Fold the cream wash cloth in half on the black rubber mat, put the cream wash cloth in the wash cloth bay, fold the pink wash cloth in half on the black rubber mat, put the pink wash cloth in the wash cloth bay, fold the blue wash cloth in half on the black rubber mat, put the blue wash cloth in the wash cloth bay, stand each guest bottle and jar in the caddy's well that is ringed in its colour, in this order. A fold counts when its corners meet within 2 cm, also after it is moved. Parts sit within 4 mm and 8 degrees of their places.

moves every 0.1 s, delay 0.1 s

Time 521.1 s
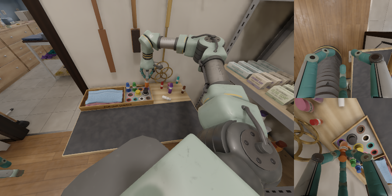C545 R497594400499599510413504451016t500484646i514508647m486508646e558532358 L386596264489598514442482579048t500532647i527484647m472484647e367524191 E464546

R476504505500502501500
R480509504
R484512504500502501500m510495495
R489515502
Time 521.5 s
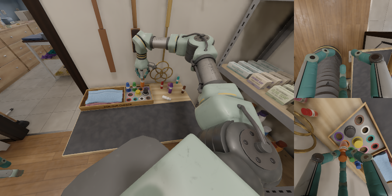C546 R492602398499599510411503454016t500484646i514508647m486508646e552540355 L387602262489598514443482580048t500532647i527484647m472484647e367531189 E464546

R493515501
R497514500
R500512500
R501508499
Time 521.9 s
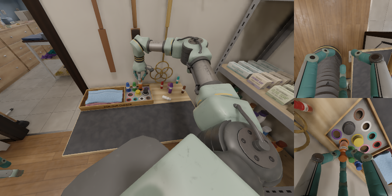C546 R490607399498600510411503455016t500484646i514508647m486508646e550543355 L387602262489598514443482580048t500532647i527484647m472484647e367531189 E464546

hold
hold
hold
hold
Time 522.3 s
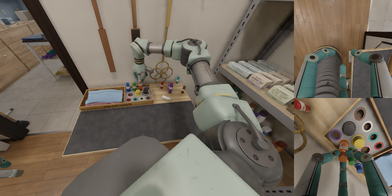C546 R490609399498599510411503455016t500484646i514508647m486508646e550543355 L387602262489598514443482580048t500532647i527484647m472484647e367531189 E464546

hold
R501499500
hold
R501500500
R500500499
R500502499
R500503499
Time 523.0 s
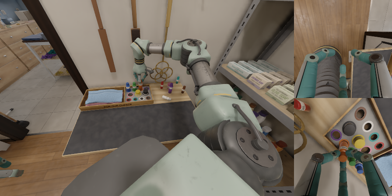C546 R490610399498600510411503455016t500484646i514508647m486508646e550544356 L387602262489598514443482580048t500532647i527484647m472484647e367531189 E464546

R501504499
R501505499
R501506499m509494496
R501506499
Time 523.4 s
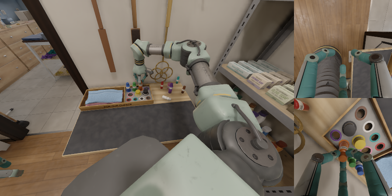C546 R490612399498599510411503455016t500484646i514508647m486508646e550545356 L387602262489598514443482580048t500532647i527484647m472484647e367531189 E464546

R501507499
R501506499
R501505499
R500503499
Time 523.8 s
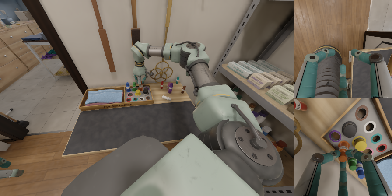C546 R490614399498600510411503455016t500484646i514508647m486508647e550546356 L387602262489598514443482580048t500532647i527484647m472484647e367531189 E464546

R500502499
hold
hold
hold
hold
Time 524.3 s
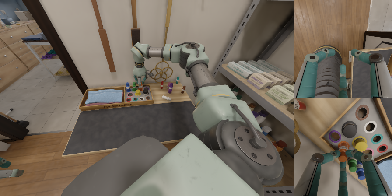C546 R486610393498599510411503454016t500484646i514508647m486508647e547542350 L385597254489598514442482579048t500532647i527484647m472484647e366526181 E464546

Rt500506497i490494494m507496496
Rt500502499i497498498m503499499
Rt500499500i501500500m499500500
Rt500498500i502501500m498501500
Rt500497500i503502500m497502500
Rt500496500i504502500m496502500
Rt500494500i506503500m495503500
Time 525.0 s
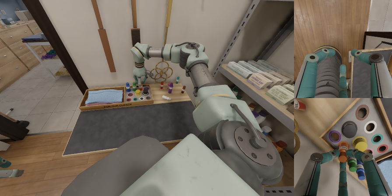C546 R486610393498599510411503454022t500481646i516509647m483510647e547542350 L385597254489598514442482579048t500532647i527484647m472484647e366526181 E464546

hold
Ri503502500
hold
hold
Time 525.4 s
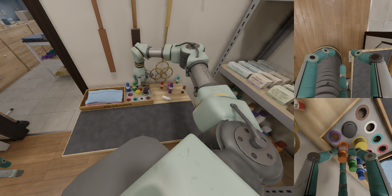C546 R490615399498599510411503455033t500476646i521512647m479512647e550547356 L387602262489598514443482580048t500532647i527484647m472484647e367531189 E464546

hold
R501494499
R501489499
R501484499
R501481499
R503480497501498499500
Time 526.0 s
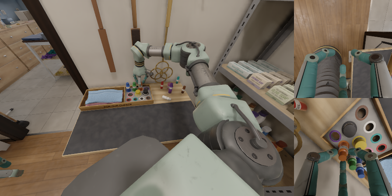C546 R490612399498599510411503455033t500476646i521512647m479512647e550545356 L387602262489598514443482580048t500532647i527484647m472484647e367531189 E464546

R505479495502496499500
R508480493504493499500
R511483490506491500500
R513487488507490500500
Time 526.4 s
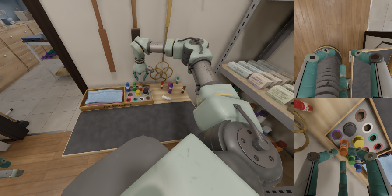C546 R491606398499599512413505451033t500476646i521512647m479512647e554541355 L387602262489598514443482580048t500532647i527484647m472484647e367531189 E464546

R514491487507489500500
R514493487507488499500
R515495487508487499500
R516496487508486499500
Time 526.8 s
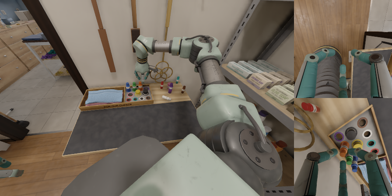C546 R492599388497598520420509440033t500476646i521512647m479512647e559535348 L385597254489598514442482579048t500532647i527484647m472484647e366526181 E464546

R517497486509486499500i499500500
R517498486509485499500
R518499486509485499500
R518499486509484499500
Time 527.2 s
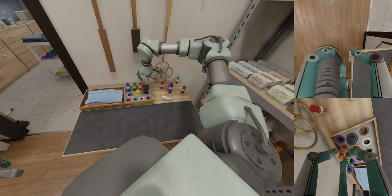C546 R497598384494596529431517430033t500476646i521512647m479512647e569535345 L385597254489598514442482579048t500532647i527484647m472484647e366526181 E464546

R518499486510484499500
R519499486510483499500
R519499486511483500500
R520499486511483500500
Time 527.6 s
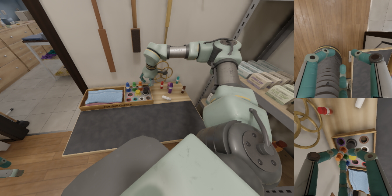C546 R502598381489592537444525421032t500476646i521512647m479512647e578537342 L385597254489598514442482579048t500532647i527484647m472484647e366526181 E464546

R520499487511483499500i499499500m501500500
R520499487511483499500t500501500i500499500
R520499488511482499500
R520500488511482499500
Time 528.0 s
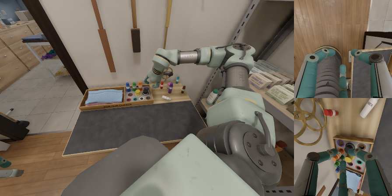C546 R508598377482587545460536416031t500476646i520512647m480512647e589540337 L385597254489598514442482579048t500532647i527484647m472484647e366526181 E464546

R521500488511482499500
R521500489511482499500
R521499489511482499500
R521499490511482499500
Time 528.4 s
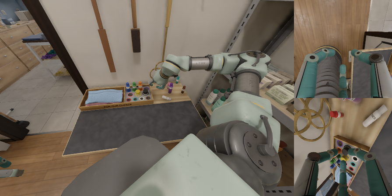C546 R514598374473582551477546414031t500477646i520511647m480512647e600545329 L385597254489598514442482579048t500532647i527484647m472484647e366526181 E464546

R521499490511482499500
R521500491512481499500
R520500492512481499500
R520500493512482499500
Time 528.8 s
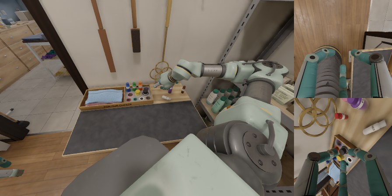C546 R523601377464575555494557418031t500477646i520511647m480512647e613553323 L386600261489598514442482580048t500532647i527484647m472484647e366529188 E464546

R520500493511482499500
R520501494511482499500e523519464
R520502494511482499500e523518463
R519503495511482500500
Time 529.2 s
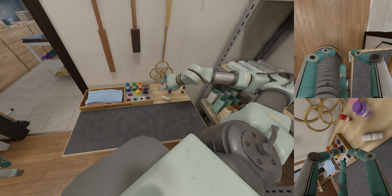C546 R528602375454569555511566426031t500477646i520511647m480512647e620559311 L386600261489598514442482580048t500532647i527484647m472484647e366529188 E464546

R519504495511483500500
R518505496510483499500
R518505497510484499500i499500500m501499500
R518506497510484499500t500501500
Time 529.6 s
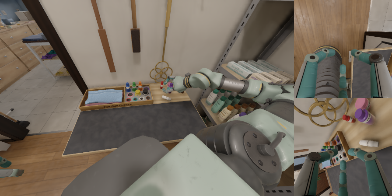C546 R534603374444563553524574437031t500477646i520511647m480512647e625562302 L386600261489598514442482580048t500532647i527484647m472484647e366529188 E464546

R517507498510484500500
R517508498510484500500
R516509499510485499500
R516511499510486499500
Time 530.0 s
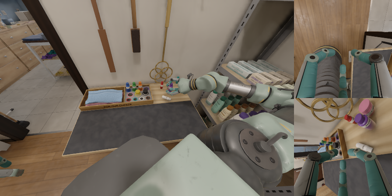C546 R539606373435558549534580450029t500477646i520511647m481511647e628561296 L386600261489598514442482580048t500532647i527484647m472484647e366529188 E464546

R515513499509487499500
R515515500509487499500
R513517500508487499500
R511520500508488500500
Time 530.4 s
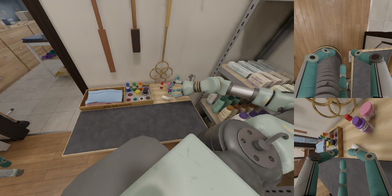C546 R543610373429555545541584464029t500477646i520511647m481511647e628563293 L386600261489598514442482580048t500532647i527484647m472484647e366529188 E464546

R510522500506490500500
R507523499505492500500e497522498
R505523499504494499500e496520500
R503521499
